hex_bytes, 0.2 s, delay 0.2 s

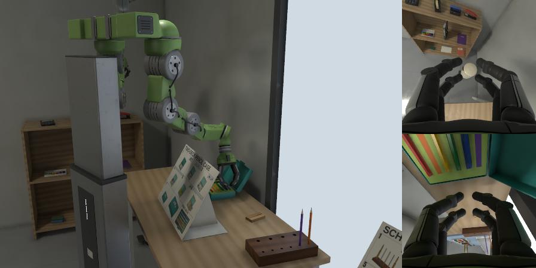R 136 641 1600, 11 92 -38, 98 -4 20, 14, tips 18 -16 146, 18 14 146, -18 14 146, -18 -14 146. L -482 168 2154, -11 67 73, 90 -25 36, 25, tips 18 21 147, 18 -20 147, -18 -20 147, -18 20 147. Base. Camera 1489, 0 24 97, 100 0 0

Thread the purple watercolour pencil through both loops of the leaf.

73C8BD7F481C94B927D5B8008008008007F27FD800800800800800800800800800800800800CCF800800800800800800800800800800800800800800800
